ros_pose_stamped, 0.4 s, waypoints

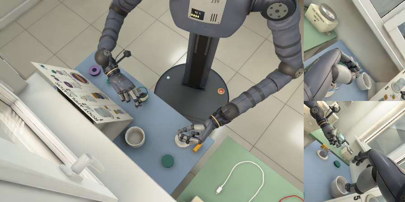R 430 -201 172, 44 37 -82, 37 76 54, 60, tips 15 9 125, 23 85 126, 7 84 125, -10 40 66, -21 39 60. L 489 28 126, 20 -97 -11, -96 -21 17, 0, tips 15 -41 124, 24 -53 126, 6 -53 125, -10 -43 56, -22 -42 51. Base. Camera 809 60 1144, -38 -17 -91, -31 95 -5
right_pose: {position: {x: 0.4298, y: -0.2014, z: 0.1716}, orientation: {x: 0.248, y: 0.921, z: 0.245, w: 0.171}}
right_gripper: {position: 0.0602}
right_thumb: {thumb_x: 0.0148, thumb_y: 0.0094, thumb_z: 0.1245}
right_index: {index_x: 0.0235, index_y: 0.0849, index_z: 0.1256}
right_middle: {middle_x: 0.0065, middle_y: 0.0843, middle_z: 0.1251}
right_ring: {ring_x: -0.0098, ring_y: 0.0401, ring_z: 0.0659}
right_little: {little_x: -0.0215, little_y: 0.0391, little_z: 0.0597}
left_pose: {position: {x: 0.4886, y: 0.0284, z: 0.1258}, orientation: {x: 0.616, y: -0.420, z: 0.477, w: 0.466}}
left_gripper: {position: 0.0000}
left_thumb: {thumb_x: 0.0150, thumb_y: -0.0409, thumb_z: 0.1240}
left_index: {index_x: 0.0239, index_y: -0.0525, index_z: 0.1257}
left_middle: {middle_x: 0.0064, middle_y: -0.0527, middle_z: 0.1252}
left_ring: {ring_x: -0.0102, ring_y: -0.0427, ring_z: 0.0560}
left_little: {little_x: -0.0220, little_y: -0.0418, little_z: 0.0508}
base: {forward: 0.0000, left: 0.0000, turn_left: 0.000}

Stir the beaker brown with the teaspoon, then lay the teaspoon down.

right_pose: {position: {x: 0.4296, y: -0.2010, z: 0.1717}, orientation: {x: 0.248, y: 0.921, z: 0.245, w: 0.172}}
right_gripper: {position: 0.0606}
right_thumb: {thumb_x: 0.0149, thumb_y: 0.0088, thumb_z: 0.1245}
right_index: {index_x: 0.0235, index_y: 0.0847, index_z: 0.1256}
right_middle: {middle_x: 0.0065, middle_y: 0.0845, middle_z: 0.1251}
right_little: {little_x: -0.0213, little_y: 0.0391, little_z: 0.0598}
left_pose: {position: {x: 0.4750, y: 0.0354, z: 0.1255}, orientation: {x: 0.616, y: -0.420, z: 0.476, w: 0.465}}
left_gripper: {position: 0.0001}
left_thumb: {thumb_x: 0.0165, thumb_y: -0.0539, thumb_z: 0.1191}
left_index: {index_x: 0.0224, index_y: -0.0468, index_z: 0.1235}
left_middle: {middle_x: 0.0057, middle_y: -0.0453, middle_z: 0.1214}
left_ring: {ring_x: -0.0106, ring_y: -0.0422, ring_z: 0.0558}
left_little: {little_x: -0.0213, little_y: -0.0410, little_z: 0.0514}
base: {forward: 0.0000, left: 0.0000, turn_left: 0.001}
